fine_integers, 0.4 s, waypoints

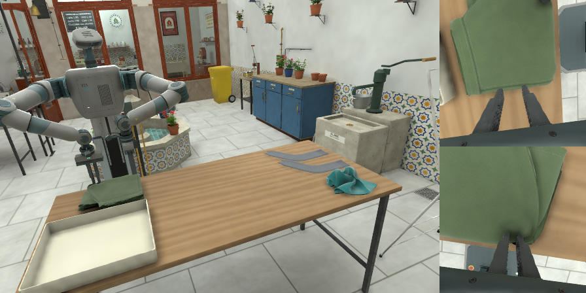R 455 -86 61, 0 0 -100, 0 -100 0, 15. L 561 118 127, 0 0 -100, -100 1 0, 38. Base. Camera 1851 146 728, -87 31 -39, 36 93 -7
45509,-8644,6067,31415,-67,18,1485,56113,11801,12748,-22147,22271,-19,3802,0,0,0

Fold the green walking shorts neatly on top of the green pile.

45502,-8668,5053,31416,-71,29,1487,56122,11794,12738,-22145,22280,-9,3802,-16,-2,0
